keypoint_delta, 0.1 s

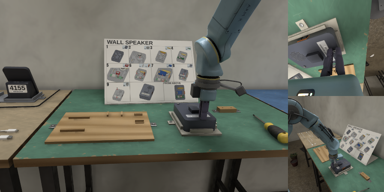R 188 229 526, 1 100 -1, 0 -1 -100, 8. Base. Camera 1091, 1 31 95, 100 -3 0

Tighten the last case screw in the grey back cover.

R497500501511500492489500507 B500500500
